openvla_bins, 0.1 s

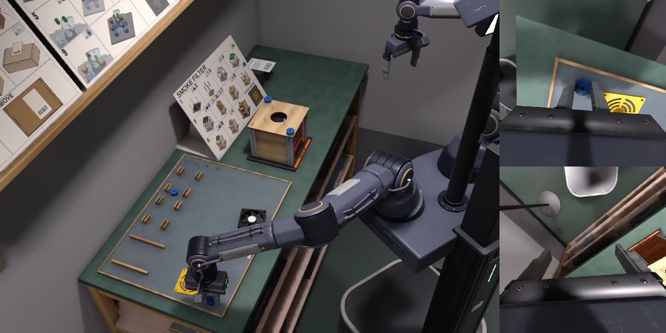R 493 -321 1739, 7 71 70, -85 40 -33, 110. L -112 381 1516, 7 72 69, -98 -9 19, 26. Base. Camera 1345, -7 -71 -70

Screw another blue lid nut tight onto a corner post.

128 128 128 128 128 128 255 128 125 125 128 128 128 0 128 128 128
